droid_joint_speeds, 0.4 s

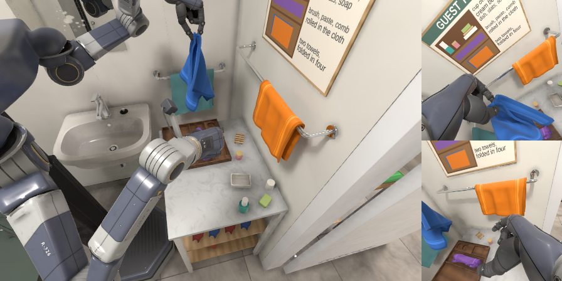R joints 59 61 -59 108 78 -67 53, 502 -120 422, -1 77 -64, 100 1 -1, 55, tips 15 -1 125, 15 94 126, 6 44 74, -10 40 66, -21 39 59. L joints 27 109 -47 83 64 -108 47, 531 123 612, 14 1 -99, -99 -1 -14, 0, tips 15 -37 124, 17 -55 125, 7 -45 63, -10 -43 56, -22 -42 51. Torso joints 699. Base. Camera 429 -530 850, 15 66 -74, 97 -23 -1

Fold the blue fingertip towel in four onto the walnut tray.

[0.00, 0.00, 0.00, 0.00, 0.00, 0.00, 0.00, 0.43, 0.000, 0.000, 0.000, 0.000, 0.000, 0.000, 0.000, 0.000, 0.000, 0.000, 0.000, 0.000, 0.000, 0.000, 0.000, 0.00, 0.00, 0.00, 0.00, 0.00, 0.00, 0.00, 1.00, 0.000, 0.000, 0.000, 0.000, 0.000, 0.000, 0.000, 0.000, 0.000, 0.000, 0.000, 0.000, 0.000, 0.000, 0.000, 0.000, 0.000, 0.000, 0.000]
